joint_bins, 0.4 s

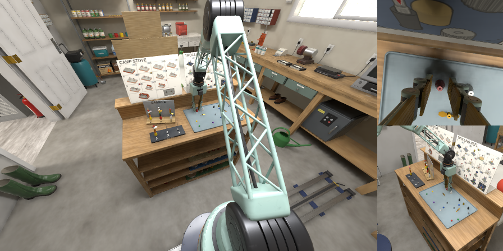R joints 13 53 84 0 44 -14, 906 -208 887, -1 0 -100, 0 -100 0, 34. Torso joints 149. Camera 58 182 1582, 67 -24 -70, -34 -94 0

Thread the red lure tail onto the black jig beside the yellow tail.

128 130 127 128 127 128 50 128
